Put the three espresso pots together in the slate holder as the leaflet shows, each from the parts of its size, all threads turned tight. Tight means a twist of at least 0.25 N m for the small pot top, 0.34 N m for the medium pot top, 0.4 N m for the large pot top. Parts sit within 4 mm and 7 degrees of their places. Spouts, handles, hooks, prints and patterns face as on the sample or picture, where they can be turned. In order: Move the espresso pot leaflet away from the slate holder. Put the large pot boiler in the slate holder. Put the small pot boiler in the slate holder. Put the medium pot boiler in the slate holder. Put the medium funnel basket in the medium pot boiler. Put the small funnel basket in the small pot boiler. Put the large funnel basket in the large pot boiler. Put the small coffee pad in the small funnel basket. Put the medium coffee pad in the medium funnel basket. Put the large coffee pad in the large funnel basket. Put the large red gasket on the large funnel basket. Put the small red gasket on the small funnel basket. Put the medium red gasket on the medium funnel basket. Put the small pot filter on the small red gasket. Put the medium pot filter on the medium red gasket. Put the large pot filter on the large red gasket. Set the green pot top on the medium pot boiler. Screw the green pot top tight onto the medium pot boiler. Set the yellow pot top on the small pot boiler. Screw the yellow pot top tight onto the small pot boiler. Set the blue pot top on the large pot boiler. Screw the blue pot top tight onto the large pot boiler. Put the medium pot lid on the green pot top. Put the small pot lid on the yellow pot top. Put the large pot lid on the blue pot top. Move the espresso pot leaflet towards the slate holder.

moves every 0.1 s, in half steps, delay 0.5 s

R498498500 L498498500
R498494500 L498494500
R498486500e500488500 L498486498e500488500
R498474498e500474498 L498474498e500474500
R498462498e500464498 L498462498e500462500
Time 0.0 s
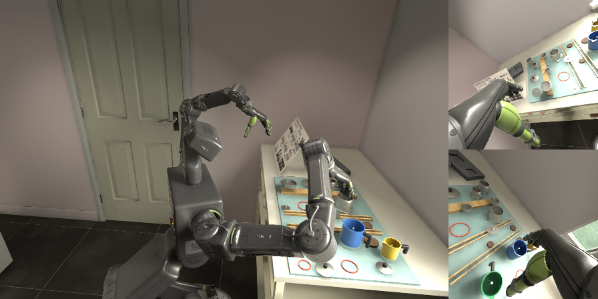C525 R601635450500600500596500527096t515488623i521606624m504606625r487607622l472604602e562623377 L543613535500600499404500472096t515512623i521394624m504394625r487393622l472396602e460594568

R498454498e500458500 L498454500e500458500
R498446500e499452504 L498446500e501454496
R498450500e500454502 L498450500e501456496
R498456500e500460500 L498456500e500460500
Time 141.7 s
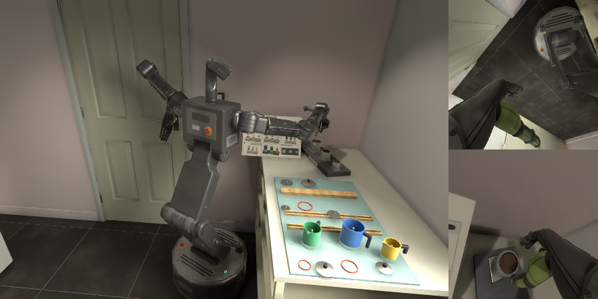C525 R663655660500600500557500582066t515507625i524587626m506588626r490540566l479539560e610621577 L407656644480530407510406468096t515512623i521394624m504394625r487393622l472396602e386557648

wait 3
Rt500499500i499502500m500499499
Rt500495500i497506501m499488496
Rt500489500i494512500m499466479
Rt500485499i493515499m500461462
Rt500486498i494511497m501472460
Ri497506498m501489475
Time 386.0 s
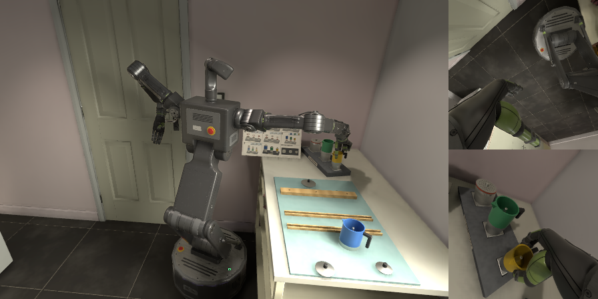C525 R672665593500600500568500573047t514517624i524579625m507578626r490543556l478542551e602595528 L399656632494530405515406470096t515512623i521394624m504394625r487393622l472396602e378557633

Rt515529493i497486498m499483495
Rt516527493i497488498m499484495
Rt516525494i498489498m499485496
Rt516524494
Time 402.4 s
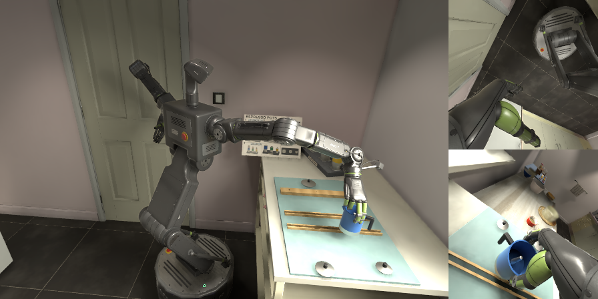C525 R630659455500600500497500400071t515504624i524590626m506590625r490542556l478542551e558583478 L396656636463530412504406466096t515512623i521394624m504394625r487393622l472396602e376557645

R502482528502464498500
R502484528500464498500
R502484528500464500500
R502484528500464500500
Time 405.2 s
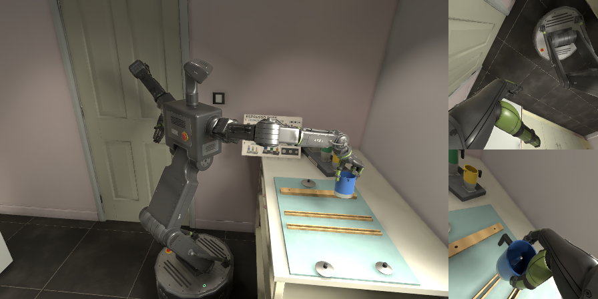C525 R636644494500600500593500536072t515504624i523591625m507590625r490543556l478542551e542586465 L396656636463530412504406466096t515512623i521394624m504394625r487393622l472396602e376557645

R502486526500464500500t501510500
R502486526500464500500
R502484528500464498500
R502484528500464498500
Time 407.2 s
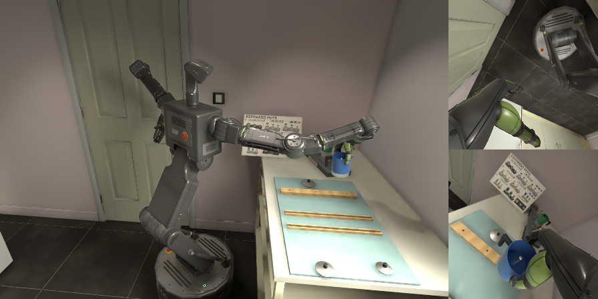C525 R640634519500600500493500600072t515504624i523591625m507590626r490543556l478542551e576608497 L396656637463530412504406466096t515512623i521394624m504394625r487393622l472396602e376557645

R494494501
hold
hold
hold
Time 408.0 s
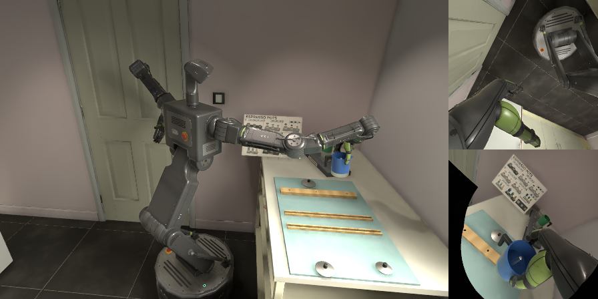C525 R640634519499600500492500600072t515504624i523591625m507590626r490543556l478542551e576608497 L396656636463530412504406466096t515512623i521394624m504394625r487393622l472396602e376557645

B535502550
R504498512 B541502560
B546503567
B549503571
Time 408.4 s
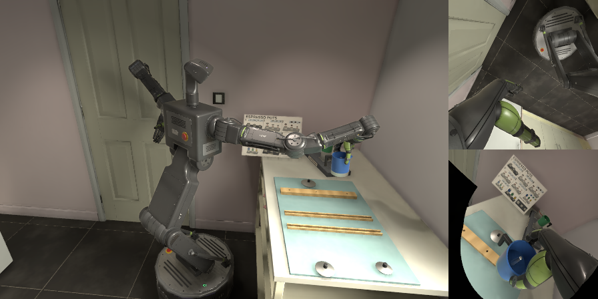C525 R641633523500600500490500600072t515504624i523591625m507590626r490543556l478542551e580608503 L395656636465530411505406466096t515512623i521394624m504394625r487393622l472396602e376557644

B549503572
B547503570
B543503564
B538503555
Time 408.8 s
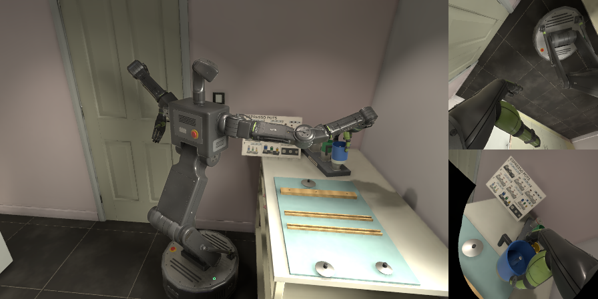C525 R656634567499600500474500597072t515504624i523591625m506590626r490543556l478542551e600608539 L396656637480530407510406468096t515512623i521394624m504394625r487393622l472396602e374557642

B530502545
Rt501509500i500497500m499495499 B521501532
B512500518
hold
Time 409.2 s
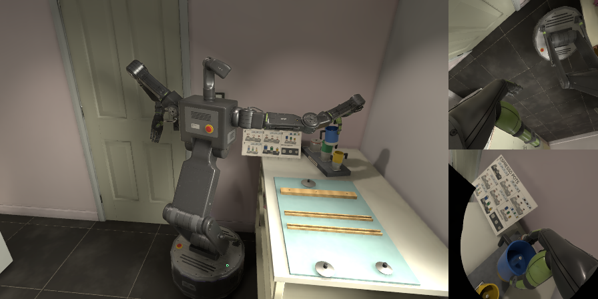C525 R665634626499600500454500589072t515504624i523591625m506590626r490543556l478542551e616608585 L395656639500530404517406471096t515512623i521394624m504394625r487393622l472396602e373557638

Rt501507501
R496500498t499495500i501500500m501503500r500498508l501498507
Rr500498507l501498506
R497498505i500501500
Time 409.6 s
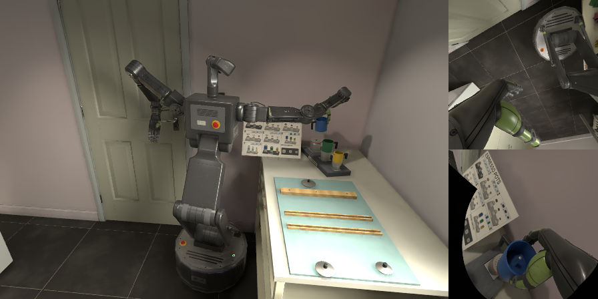C525 R663634661500600499443500582071t515504624i523591625m506590625r490543556l478542551e619608609 L394656640512530405521406473096t515512623i521394624m504394625r487393622l472396602e373557636

R499496502r500500502l500500502 L498500504
Rr500500502l500500502
hold
Rr500500502
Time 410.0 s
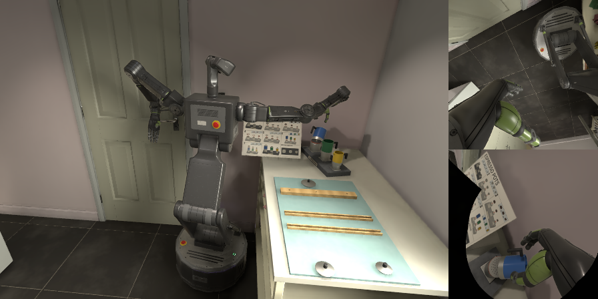C525 R663633660500600500443500582064t516508625i524588625m506587625r490541560l479540554e619608609 L393656638512530405521406473096t515512623i521394624m504394625r487393622l472396602e372557636

Rl500499501
hold
hold
hold
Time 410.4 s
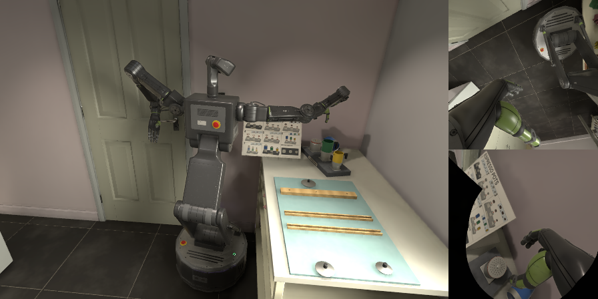C525 R663633661500600500443500582069t515505624i524589625m506589625r490541564l478540558e619608609 L394656639512530405521406473096t515512623i521394624m504394625r487393622l472396602e372557636

Rl501500500
hold
hold
hold
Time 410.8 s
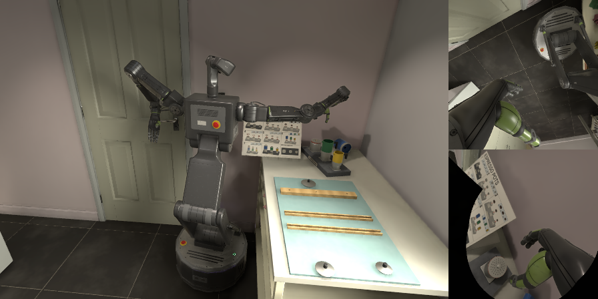C525 R663633660500600500443500582069t515505624i524589625m506589625r490541566l478539559e619608609 L394656639512530405521406473096t515512623i521394624m504394625r487393622l472396602e372557636

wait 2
R503498499502506501500t500493500i500507500m500507500
R508498497504514502500t500483499i500517499m500518501
R513498495504522502500
R516498494503526504500
R519500493503528504500m500502499
R520500496503530504500
R520498496504530502500
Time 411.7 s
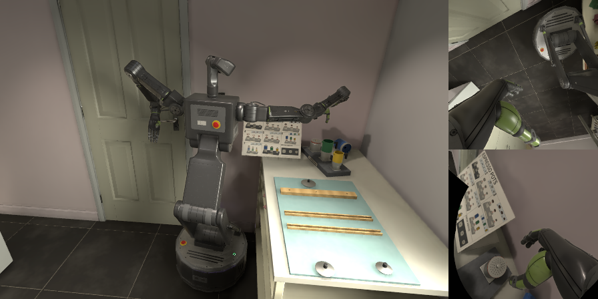C525 R664633660499600501447498585085t515497624i524598626m507597626r490541566l479539559e619609608 L393656639512530405521406473096t515512623i521394624m504394625r487393622l472396602e372557636

R518498495504530502500
R519500493504530502500
R519500493504530502500
R518498495504530502500
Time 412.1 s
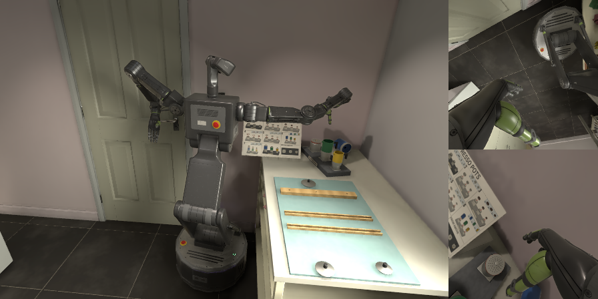C525 R668634659497600503467496594096t515488623i524606624m507606625r490541566l479539559e619609603 L394656639512530405521406473096t515512623i521394624m504394625r487393622l472396602e372557636

R518498495505530503500
R518500495506530501500
R518500495504530500500
R518500495504528500500
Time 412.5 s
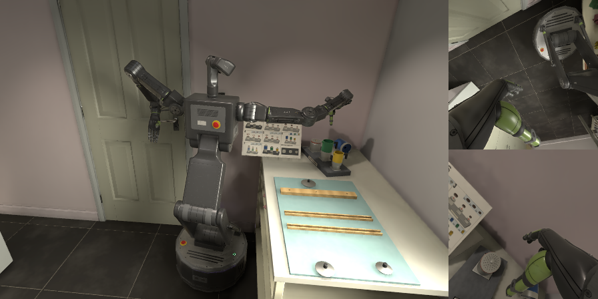C525 R673634658496600507489493599096t515488623i524606624m507606625r490541566l479539559e619609596 L394656639512530405521406473096t515512623i521394624m504394625r487393622l472396602e372557636

R520498496504530500500
R520498496504530500500
R517500497504530500500
R518500495504530500500
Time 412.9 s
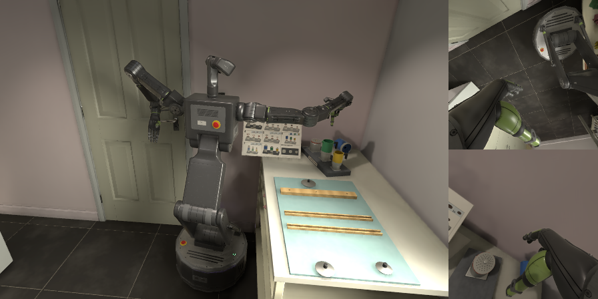C525 R677634657497599511512489599096t515488623i524606624m507606625r490541566l479539559e618606588 L394656639512530405521406473096t515512623i521394624m504394625r487393622l472396602e372557636

R518500495504530500500
R518500495504528500500
R517500497504528500500
R517498497504530497500
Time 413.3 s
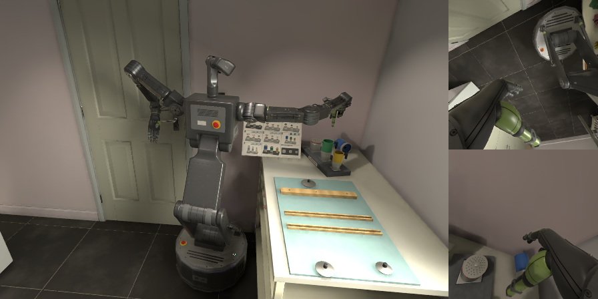C525 R682635656500599515535486593096t515488623i524606624m507606625r490541566l479539559e616602582 L394656639512530405521406473096t515512623i521394624m504394625r487393622l472396602e372557636

R517500497504530497500
R517504497504530497500
R520510496503530499500
R522522495503530499500e498502499
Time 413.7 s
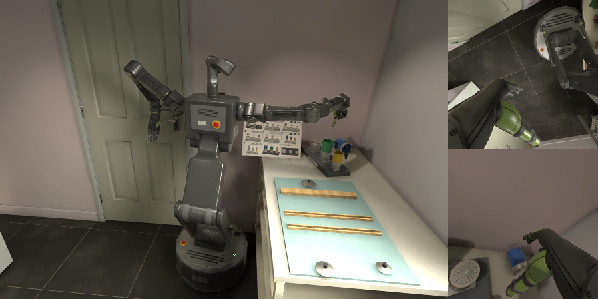C525 R687635655504598518554483582096t515488623i524606624m507606625r490541566l479539559e615598579 L394656639512530405521406473096t515512623i521394624m504394625r487393622l472396602e372557636

R524536496505530498500
R526550497505530498500
R527558495504530497500
R527562495502530496500
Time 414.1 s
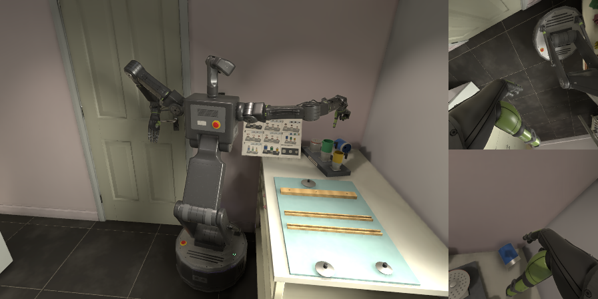C525 R691637654509598519572480567096t515488623i524606624m507606625r490541566l479539559e614595578 L393656639512530405521406473096t515512623i521394624m504394625r487393622l472396602e372557636

R527562495502530496500
R527560495504530497500
R527556495504528497500
R520544496502524496500
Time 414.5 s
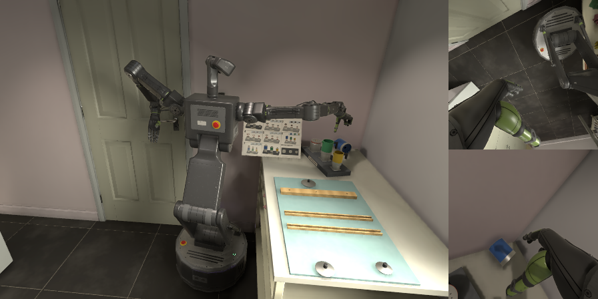C525 R698647652515597519585477548096t515488623i524606624m507606625r490541566l479539559e615597580 L393656639512530405521406473096t515512623i521394624m504394625r487393622l472396602e373557636

R512528497502516496500
R505512498502508496500
R500502500
hold
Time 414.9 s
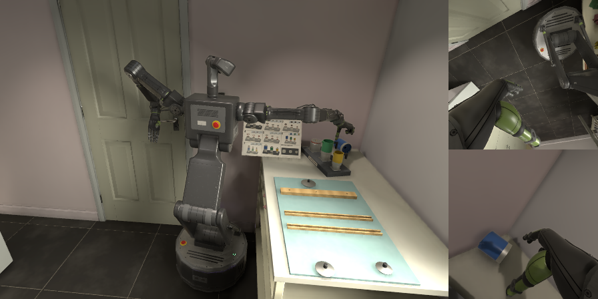C525 R704661651521596517592475528096t515488623i524606624m507606625r490541566l479539559e617604585 L394656639512530405521406473096t515512623i521394624m504394625r487393622l472396602e373557636

hold
hold
hold
R499496502
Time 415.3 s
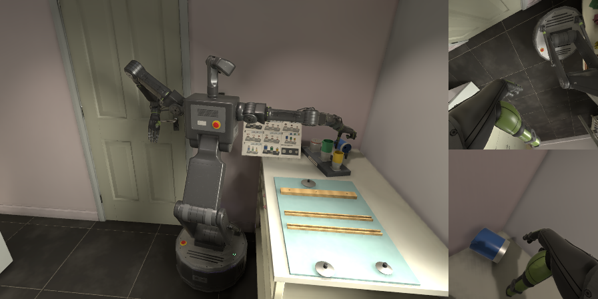C525 R706665650525596516594472521096t515488623i524606624m507606625r490541566l479539559e618607587 L394656639512530405521406473096t515512623i521394624m504394625r487393622l472396602e373557636

hold
R499498502
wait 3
R497496501 B504498502
B514494507
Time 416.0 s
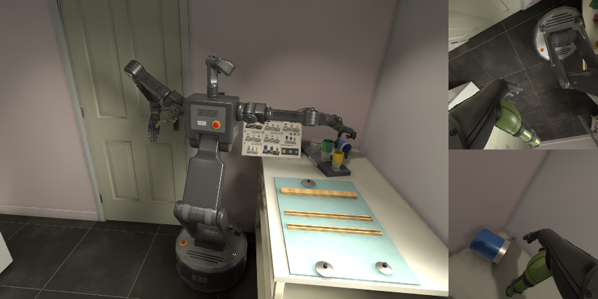C525 R706665651525596516594472521096t515488623i524606624m507606625r490541566l479539559e618607587 L394656639512530405521406473096t515512623i521394624m504394625r487393622l472396602e373557636

B524490512
B526489513
B518492508
hold
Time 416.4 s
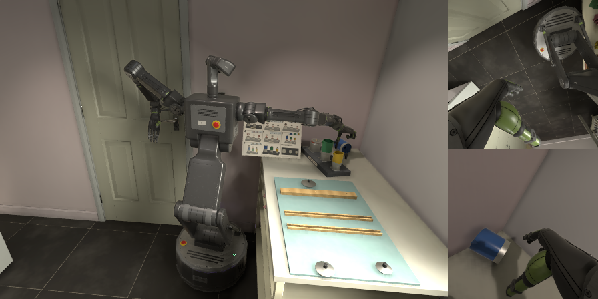C525 R707665651525595516594472521096t515488623i524606624m507606625r490541566l479539559e618607588 L394656639513530405521406473096t515512623i521394624m504394625r487393622l472396602e373557636

hold
hold
hold
hold
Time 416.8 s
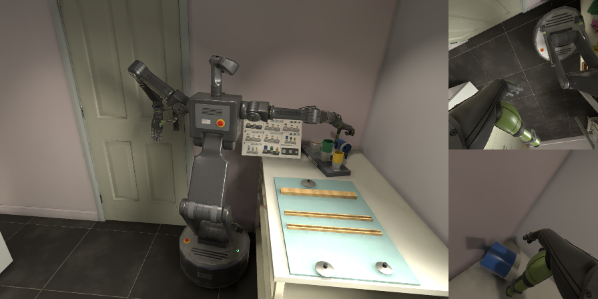C525 R712667669524596517593473525096t515488623i524606624m507606625r490541566l479539559e625608600 L400656646516529406522406474096t515512623i521394624m504394625r487393622l472396602e378557641

hold
hold
hold
hold
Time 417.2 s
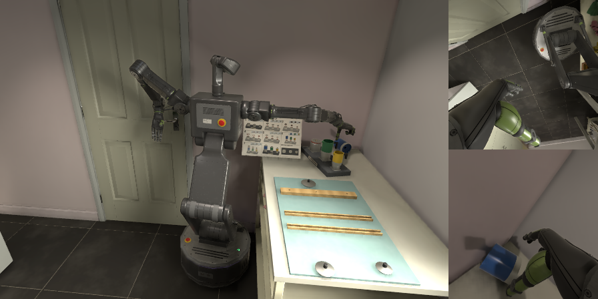C525 R711664665525595517593472524096t515488623i524606624m507606625r490541566l479539559e625607599 L398656643516530406521406473096t515512623i521394624m504394625r487393622l472396602e378557641

hold
hold
Ri499500500m499500500r500500503l500500501
Ri498500500r500501525l501498514
